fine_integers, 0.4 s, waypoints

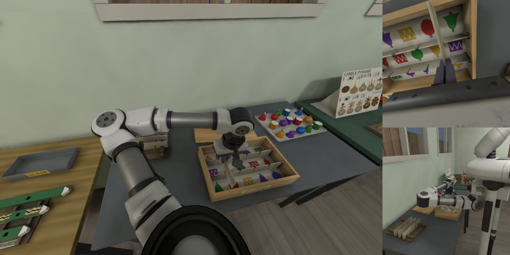R 548 -109 115, 5 2 -100, -27 96 0, 2. Base. Camera 252 6 582, 71 5 -70, 8 -100 0
54843,-10886,11460,-4250,30571,142,190,0,0,0

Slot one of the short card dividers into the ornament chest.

54888,-10854,10111,-4293,30927,49,0,-22,-15,-1
